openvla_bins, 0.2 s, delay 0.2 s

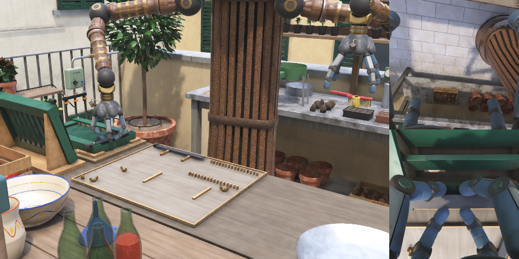R -397 36 2009, 0 95 30, 99 -4 15, 40, tips 0 -30 177, 28 -3 177, -3 30 177, -29 4 178. L 589 -175 1608, 0 95 31, -95 9 -29, 195, tips 0 110 179, 110 0 179, 0 -110 179, -110 0 179. Base. Camera 728, 1 -95 -31

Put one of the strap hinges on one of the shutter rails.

128 126 127 128 128 128 63 128 127 128 129 128 128 128 129 128 127 128 128 128 128 128 128 128 128 255 128 128 128 128 128 128 128 128 128 128 128 128 128 128 128
